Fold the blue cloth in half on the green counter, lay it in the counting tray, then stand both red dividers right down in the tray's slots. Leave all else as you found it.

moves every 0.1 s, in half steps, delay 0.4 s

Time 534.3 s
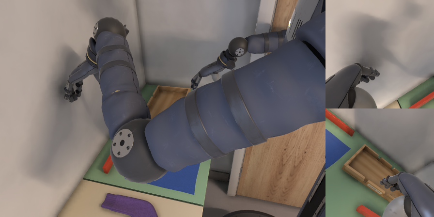C537 R539635461500600500404500528096t515488623i521606624m504606625r487607622l472604602e640571447 L443591392500600500596500472096t515512623i521394624m504394625r487393622l472396602e489563309

hold
Lm500502500
Li498500500m500519499r500511501l500502501
Li496500500m500544485r500542494l502524507
Li495500500m501556462r502564467l506554496
Lm502543456r503553448l507562468
Li498500500m502519468r502525453l504539454
Lr501504475l502513462
Lm501501494l500499483
Lm500500495r500499497
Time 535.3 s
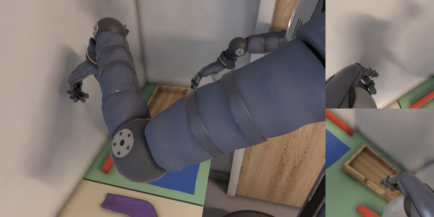C537 R539635461500600500404500528096t515488623i521606624m504606625r487607622l472604602e640571447 L443591392500600500596500472076t515512623i517395624m505446601r488448604l476435606e489563309

Rm500498500 Lr500500498
Ri498500500m500481499r500489501l500498501 Lr500500499l501500499
Ri496500500m500456485r500458494l502476507
Ri495500500m502444462r502436467l506446496
Rm502457456r503448447l507438468
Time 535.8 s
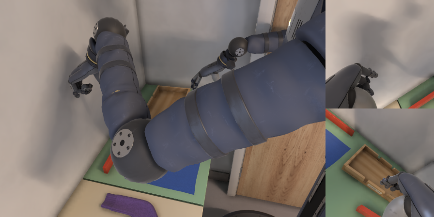C537 R539635461500600500404500528096t515488623i521606624m504606625r487607622l472604602e640571447 L443591392500600500596500472072t515512623i516395624m506456576r490460567l478461561e489563309

Ri498500500m502481468r502476454l504461454
Rm501495486r501496475l502487462
Rm500499493r500500493l500501484
Rt500501500i499499500m500500495r500500496l501500495 Lt500499500i500501500
R488492492t500509501i499491501l501500497 L508502497t500491501i499509501
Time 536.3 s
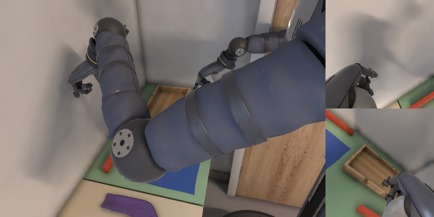C537 R539635461500600500404500528072t515488623i516604624m506545586r490540581l478542588e640571447 L443591392500600500596500472072t515512623i516395624m506456574r490460566l479461560e489563309

R470482479498498500500t500512501i500489501r500500499 L519506491502498500500t500489501i499511501
R449470464496494501500t500515501i500485501l500500499 L533512482504496499500t500485501i500516501
R431458451496492501500t500513500i500487500 L545516476504496499500t500487500i500513500
R419452445496492501500t500507501i500493501 L552518473504496497500t500493501i500507501r500500499l500500499
R417450443496492501500t501523499i502478499m500500497r500501498l500501498 L552518473504496497500t500477499i501521499m500500497r500500498l500500498
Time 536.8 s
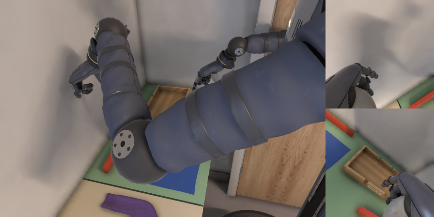C537 R537634460500600500404500528064t515493624i515599625m506544575r490540566l479539560e640572447 L444591391500600500596500472064t515507624i515400625m506456574r490460566l479461560e489563309

R417450443496492501500t500508500i500493500m500500499r500500499l501500500 L552518473504496497500t500492500i500507500m500500499r500500499l500500499
R417448443494492501500t501521497i501481497m500500498r500500498l501500498 L554520474504496497500t501480497i502519497m500500498r500499498l500500498
R417450443494492501500t499491500i499510500m500500502r500500501l500500501 L554520474504494497500t500508500i499490500m500500502r500500501l500500501e521520468
R417450443494492501500 L552518473504494499500
R417450443494494501500l500500501 L552518473504496499500i499487501r500500502
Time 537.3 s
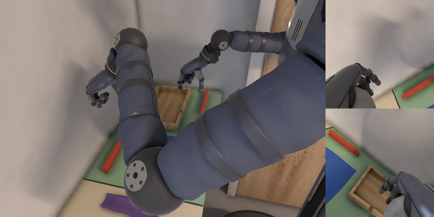C537 R517623447500600496402500521030t516515625i516577626m506544573r490540565l478539559e623582450 L457596385501600504597500476031t515485625i515423626m506456573r490460565l479461559e493570301

R419450443496494501500 L552520473504496497500
R431458451496492501500 L545516476504496497500t500502500
R447468463496494501500 L536512484
R468480477 L523506490502498498500
hold
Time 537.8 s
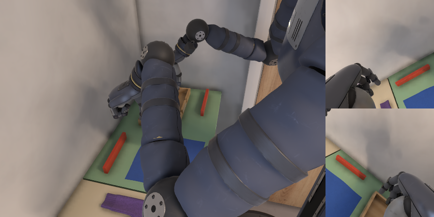C537 R495609431500600491401501515038t515510625i515583625m506544574r490540566l478539560e595590450 L471601378502600508598500480038t515489625i515417625m506456574r490460566l479461560e500577292

L502500502500500500500
L500500502
R500500500
Re499508484
Re497518460
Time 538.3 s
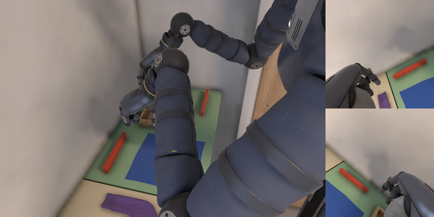C537 R485603424500599490401501511039t515509625i515584625m506544574r490540566l479539559e577591446 L478603374503599510598499482039t515490624i515416625m506456575r490460566l479461560e504580288

Re497524446
Re494520444
Re495512462
hold
R500500502
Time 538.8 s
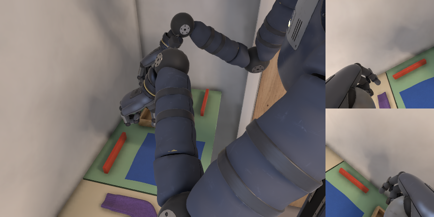C537 R485603424500599489401501511039t515509625i515584625m506544574r490540566l479539559e577593442 L478603375503599510598499482039t515490624i515416625m506456575r490460566l479461560e504580288

hold
hold
hold
R500502500 L500502500
R500510500e500512498 L500510500e496508499
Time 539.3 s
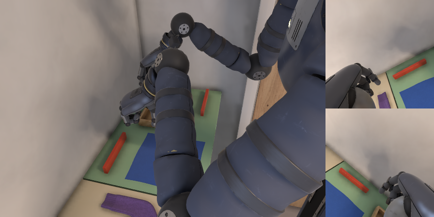C537 R485603424500599489401501511039t515509625i515584625m506544574r490540566l479539559e577596435 L478603375503599510598499482039t515490624i515416625m506456575r490460566l479461560e504580288

R500524500e498524498 L500524500e496520499
R500534500e498536500 L500534500e498534500
R500542500e500540500 L500542500e502542500
R500550500e504544499 L500550500e504546497
R500552500e506544499 L500552500e504546497
R500546500e502542500 L500546500e502544498
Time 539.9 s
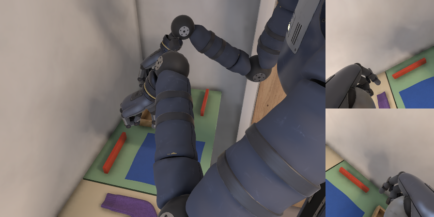C537 R485605424500599490401501511039t515509625i515584625m506544574r490540566l479539559e577599434 L478605375503599510598499482039t515490624i515416625m506456575r490460566l479461560e504582288

R500542500e500542500 L500542500e500542500
R500542500e500542500 L500540500e500542500
R500542500e500542500 L500542500e500542500
R502538500e498542500 L500538500e500540500
R502540500e500542500 L500540500e500540500
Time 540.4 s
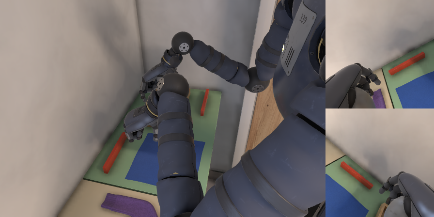C537 R485619424500599489401501511039t515509625i515584625m506544574r490540566l479539559e578610434 L478619375503599510598499482039t515490624i515416625m506456575r490460566l479461560e505594287

R500542500e500542500 L500540500e500540500
R500542500e500542500 L500542500e500542500
R500540500e498542500 L500542500e500542500
R500542500e500542500 L500542500e500542500
R500540500e498542500 L500540500e500542500
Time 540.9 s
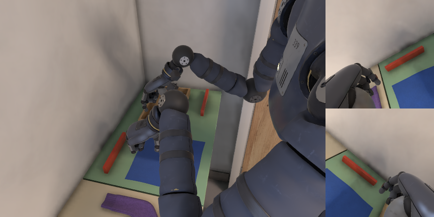C537 R485630424500599490401501511039t515509625i515584625m506544574r490540566l479539559e578622434 L478630375503599510598499482039t515490624i515416625m506456575r490460566l479461560e504605287

R500540500e498542500 L500540500e500542500
R500542500e500542500 L500542500e500542500
R500542500e500542500 L500540500e500542500
R500536500e496540501 L502534500e498540500
R500524500e492536501 L502524500e494534503
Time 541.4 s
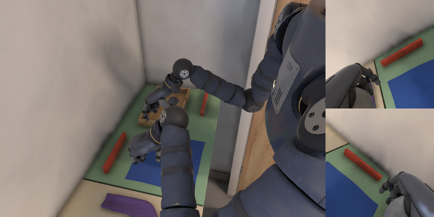C537 R485640424500599489401501511039t515509625i515584625m506544574r490540566l479539559e578633434 L478640375503599510598499482039t515490624i515416625m506456575r490460566l479461560e505617287

R500512500e494522501 L500514500e496520501
hold
hold
hold
hold
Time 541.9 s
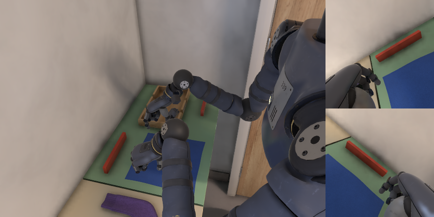C537 R485651424500599490401501511039t515509625i515584625m506544574r490540566l479539559e577644434 L478651375503599510598499482039t515490624i515416625m506456575r490460566l479461560e504627288

hold
B500500497
B499500488
B499500474
R502500502 B498500461
B498500449
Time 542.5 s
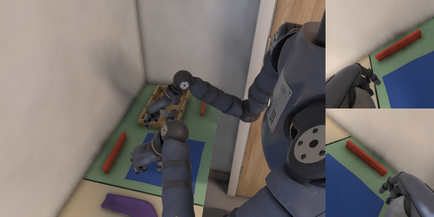C537 R485652424500599490401501511039t515509625i515584625m506544574r490540566l479539559e577645434 L478652375503599510598499482039t515490624i515416625m506456575r490460566l479461560e504628288

R502500502 L501500504 B497500440
R502500502 B496500432
B496500428
B496500425
B496500425
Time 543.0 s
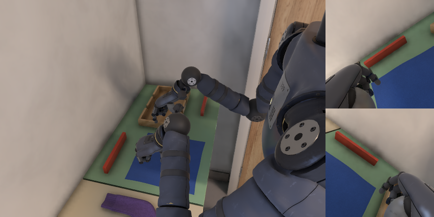C537 R494652435499599490402501522039t515509625i515584625m506544574r490540566l479539559e587645435 L481652386504599510596499472039t515490624i515416625m506456575r490460566l479461560e498628297

B496500426
B497500431
B497500439
B497500449
L500500498 B498500459
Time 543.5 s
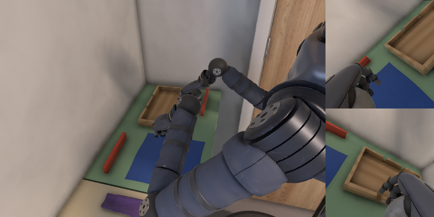C537 R522652457496599490412501547039t515509625i515584625m506544574r490540566l479539559e612645432 L497652414507599508585499447039t515490624i515416625m506456575r490460566l479461560e489628323

B499500471
R498500498 L498500498 B499500485
R496500499 B495500496
L497500496 B484500501
B469500501
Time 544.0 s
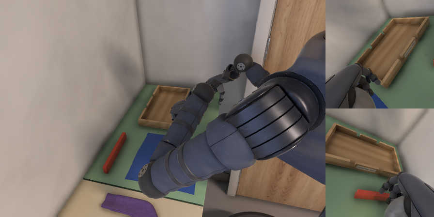C537 R548652469494599491424501565039t515509625i515584625m506544574r490540566l479539559e630645425 L514652432508599507571499430039t515490624i515416625m506456575r490460566l479461560e487628345

B455500500
L507494495 B448500499
B448500499
B455500500
B467500500
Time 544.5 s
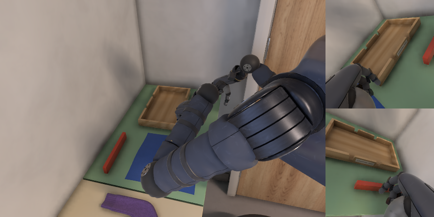C537 R554652465494599491426502567039t515509625i515584625m506544574r490540566l479539559e636645419 L519652429509599506570498428039t515490625i515416625m506456575r490460566l479461560e491628342

B483500500
B496500506
B501500520
B501500538
R497498496 B501500553
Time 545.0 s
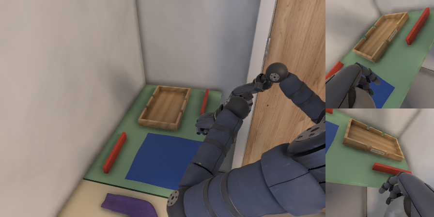C537 R571651444493599492426500567039t515509625i515584625m506544574r490540566l479539559e651645399 L536651408508599507569499428039t515490625i515416625m506456575r490460566l479461560e506628323

R499496494500498500500 L499498492 B500500563
R498500498 B500500567
R498502500 B500500565
B500500558
B500500547
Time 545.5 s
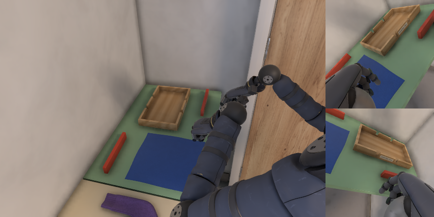C537 R559652439494599491420501560039t515509625i515584625m506544574r490540566l479539559e644645402 L528652400508599507576499435039t515490625i515416625m506456575r490460566l479461560e507628312

R502498500 B500500531
R502500502 L502500502 B501500514
R503500506 L503500506 B508500509
R503500504 B523500517
B538501529
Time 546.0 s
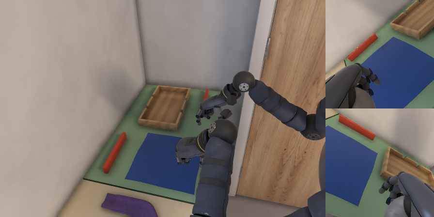C537 R534652424497599490408501539039t515509625i515584625m506544574r490540566l479539559e625645407 L513652378506599509589499454039t515490625i515416625m506456575r490460566l479461560e513628287

L488506500 B545502536
B543502534
L502498498 B533501524
B517500511
L510494500
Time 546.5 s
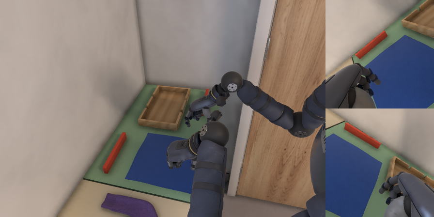C537 R521651423497599490406500533039t515509625i515584625m506544574r490540566l479539559e612645412 L503651376505599509592500460039t515490625i515416625m506456575r490460566l479461560e508628286

hold
hold
hold
hold
hold
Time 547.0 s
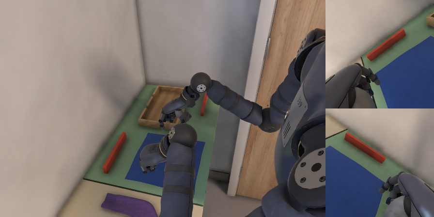C537 R500652422499599489403501525039t515509625i515584625m506544574r490540566l479539559e593645419 L485652374505599509595499468039t515490625i515416625m506456575r490460566l479461560e499628284

hold
R502520500 L502520500
R502542500 L502542500
R502556502 L502556500
R504556501 L504556499
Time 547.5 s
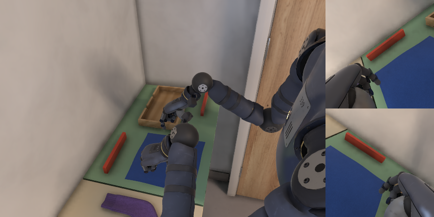C537 R500652422498599489403501525039t515509625i515584625m506544574r490540566l479539559e593645419 L486652374504599510595499467039t515490625i515416625m506456575r490460566l479461560e499628284

R504546499 L502544500
R502530500 L502532500
R500524500 L500524500
R500522500 L500522500
R500514500 L500514500
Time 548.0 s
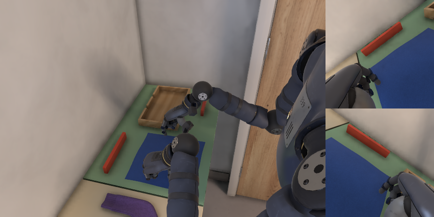C537 R501662422498599489403501525039t515509625i515584625m506544574r490540566l479539559e598646416 L487662374505599509595499467039t515490625i515416625m506456575r490460566l479461560e502631282

hold
hold
Rt501505500i500496500 Lt500496500i500504500
Rt500506500i500495500 Lt500495500i500505500
hold
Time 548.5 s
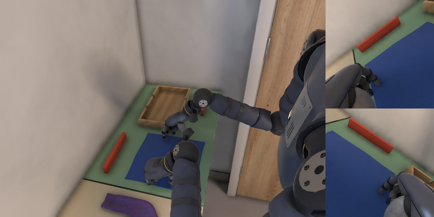C537 R501668422497599490403500525039t515510624i515584625m506544574r490540566l479539559e601646415 L487667374504599510595500467039t515490624i515416625m506456575r490460566l479461560e505632281

hold
Rt500504500i500496500
Rt501512499i501488499m500500498r500500498l500500498
Rt502520498i502481498m500500497r500500497 Lt501496500
Rt502522497i502478497m500500497l501500497 Lt501488499i501512499m500500497r500500498l500500498
Rt502522497i502481497m500500497r500500497 Lt501480498i502520498r500500497l501500497
Rt501522496i501487497m500500497r500500497l501501497 Lt501478497i502522497m500500497
Rt501519496i501491498m500500497 Lt501478497i502519497m500500497r500500497l501499497
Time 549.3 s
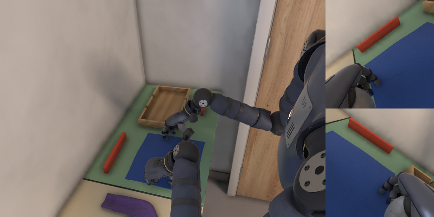C537 R501668422497599490403500525036t515512624i515581625m506544574r490540565l479539559e601646415 L487667374504599510595500467039t515490624i515417625m506456575r490460566l479461560e504632281

Rt500516496i500492498m500500497r500500497l500500498 Lt502478496i502513497m500500497r500500497
Rt500513497i500493498m500500497l500500498 Lt502481496i501509498m500500497l500500498
Ri501492498m500500497r500501497l500500498 Lt501483496i500507498m500500497r500500497l500500498
Rt501508498i501492498m500500497l500501498 Lt501485497i500506499m500500497l500500498
Rt501509498i501491498m500500497r500501498l500501498 Lt500488497i501507498m500500497r500499497l500499498
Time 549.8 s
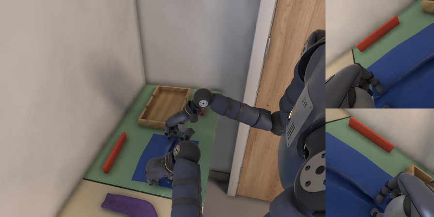C537 R502668422498599489403501525003t516532622i517558622m506544569r490540561l479540555e601646415 L488668374505599510594499467016t515478623i517439622m506456570r490460562l479460556e505632281

Rt501510497i501491497m500501498r500501498 Lt500491498i501507499m500500497l500499498
Ri502490497m500501498l500501499 Lt500490497i501508498r500499498l500499498
Rt501511497i502489497r499501499 Lt500489497i501509497m500499498
Rr499502499 Lt499488497i501510497r499499499l500499499
Rt501512496i501488496 Lm500499499
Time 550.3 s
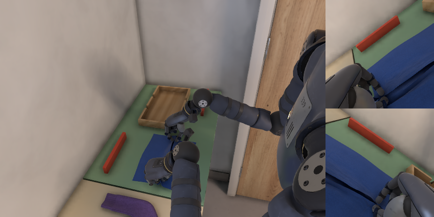C537 R501668422498599489403500525000t516538621i517555622m506544564r490541557l478541552e601646415 L487668375505599510595499467000t517464621i517445622m506456566r490460559l479460553e505632281

Rt500513495i501487495r500501500 Lt500487496i502511496r499499499
Rt501514495 Lt500486495i502512495r500499499
hold
Lr500499499
hold
R502508502 L498506498i502513495
R500496502 L496494499e492494501
R498478502 L494478499e487490504
R494460503i502487495 L494460499e483488507
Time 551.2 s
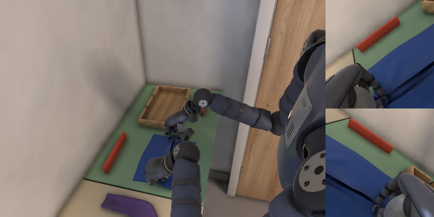C537 R501668422497599489403500525000t516539622i516555623m506545562r490543556l478542551e601646415 L487668375504599510595499467000t517462622i517445623m506455563r490457556l478458551e505632281

R494448503 L494448501t501489496e484486511
R496450503 L494450501e484486513
R496458503t501514495i502487495 L496458503t499506503i498492504m500501505r500501505l501502504
R496474501 L496474501t499502503i499495504m500501512r500503510l501503509
R498490500 Lt499501502i499497502m500501511
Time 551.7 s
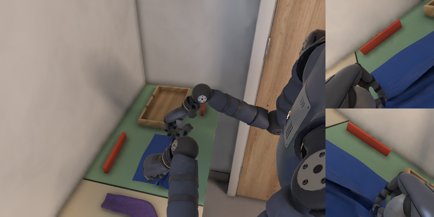C537 R500663423498599489403501525000t516540622i517554623m506545562r490543556l478542551e598646416 L486663374505599510595499468000t516459621i517450622m506455563r490457556l478458551e502631282

Ri502486494 Lt500497501i501504500r500501506
Rt501515494i503485494 Lt500497500i501505500l500500501
Lt501492497i502509497m500500499r500499499l500500499
Lt502483493i503517493m500500497r500500497l501500497
R500500500 L500500500t502481493i503518492r500500497
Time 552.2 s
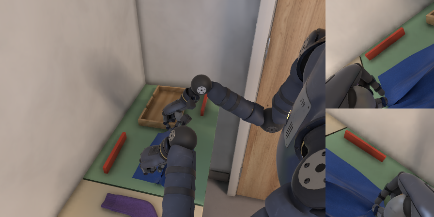C537 R500654423498599489403501525000t516540623i517554624m506545562r490543556l478542551e594645419 L485654375505599510595499467000t515461624i516444626m506457574r490460565l479461559e499629284

Lt501491497i500509497m500500497r500500497l501499497
Lt500497499i498503499m500500497r500500497l501500497
Lt501498499m500500497r500500497
R502510500 L502510500i501503499m500500497r500499498l500499498
R504524499 L504524499
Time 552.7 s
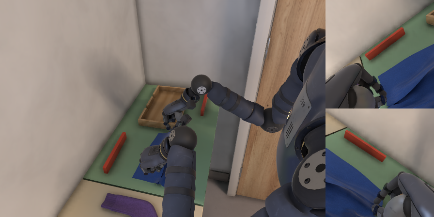C537 R500654423498599489403501525000t517539623i518553624m506545562r490543556l478542551e594645419 L485654375504599510595499468000t515457624i518448625m506456572r490460563l479461557e499629284

R506538499 L506538499
R506544499 L508544499l500500501
R506542499 L508542499
R506534499 L506534499
R504520499 L502520500t501497499m500500501
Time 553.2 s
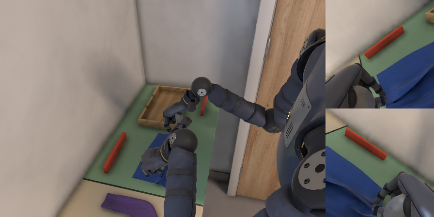C537 R500658423498599489403501525000t517539623i519553624m506545562r490543556l478542551e595645418 L485658375504599510595499467000t514459624i517448626m506456568r490459560l479460554e500629283

Lt501492497i501509497r500500501
Lt502485494i503516493m500500499r500499500l500500499
Lt502481492i503520491m500500497r500499498l500499498
R500500500 Li501519491
Li496513493m500500497r500499497l500499498
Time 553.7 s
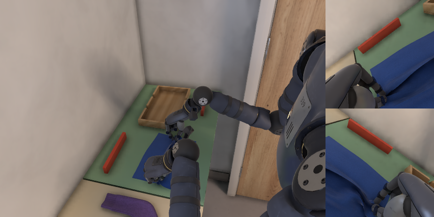C537 R501666423498599489403501525000t517539623i519553624m506545562r490543556l478542551e600646416 L487666375504599510595499467000t515458624i517447626m506456568r490459560l479460555e504632282

Lt507489496i501511494m500499498l500499498
Lm500499498r499499498
Lm500499498
Li502510495
Rt500509497i500492496m500500502r500500501l500500501 Lt508497499i501503498m500501500r500500501l501501501
R500498500t499491501i498510501m500499506r500499502l501498503 L500498500t507518504i498482504m500502504r501502503l501502503
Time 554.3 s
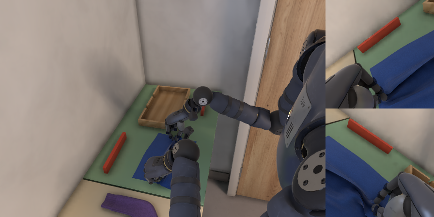C537 R501666423498599489403501525000t517539623i519553624m506545562r490543556l478542551e600646416 L487666374504599510595499468000t508450620i518457622m506456564r490457557l478458552e504632281

Rt498473502i497528502m500499509r500496506l501497505 Lt505535505i497466504m500501509r500501505l501502506
Rt499468502i497531502m500499506r500498505l500499504 Lt505537504i497461503m500500506r500502508l500501504
Rt499474500i498525500r500499504l500499503 Lt506535501i498469501m500500503r500501506
Rt500484499i499510499m500500504r500500502 Lt503517499m500500504r500502503l500500502
R500484500t500495499r500500502l501500502 L502484500t502507500r500500502
R502462500t499500500r500500502l501500502 L504462499t500501500r500500501
R516466489503500508500t500502500r500500502 L522466496501498508500l500500501e497498505
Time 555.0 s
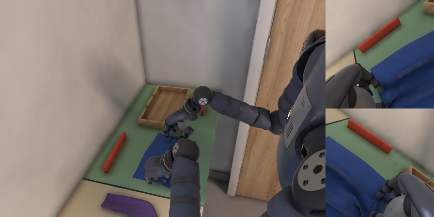C537 R501666423498599489403501525025t515520625i516576626m506544570r490540561l478539555e600646416 L487666374504599510595499468019t513476625i516428626m506456570r490459562l478460556e504632281

R536488475505498517500r500500502l500500502 L548488494505496517500e514510498
R538510475505498515500t500501500r500500502 L548510494505498515500
R522526486501498508500 L526528498503500508500
R505534495 L506536499l501501501
R504532499 L504534497
